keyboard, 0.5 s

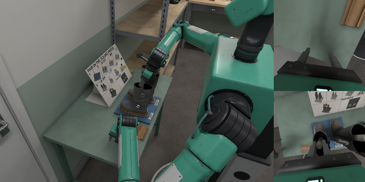R 57 647 877, -34 93 13, 35 -1 94, 21. L -66 830 597, -25 95 18, 91 30 -30, 67. Base. Camera 906, 3 63 78, 100 -4 0

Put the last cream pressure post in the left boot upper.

R> r1 z13
